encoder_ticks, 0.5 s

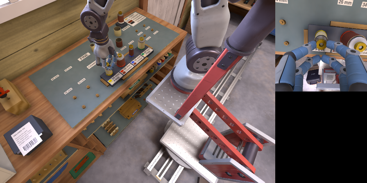R joints -32 17 129 0 35 116, 631 212 937, -1 -1 -100, 9 -100 1, 18, tips 18 -16 147, 18 18 147, -18 7 144, -18 -9 144. Torso joints 402. Base. Camera 237 460 1444, 31 -38 -87, -77 -64 1
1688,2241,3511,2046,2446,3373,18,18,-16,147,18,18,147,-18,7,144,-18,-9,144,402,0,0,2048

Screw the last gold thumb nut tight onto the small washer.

1675,2255,3489,2050,2451,3984,3,18,-7,142,17,3,141,-18,3,141,-18,-5,141,402,0,0,2048
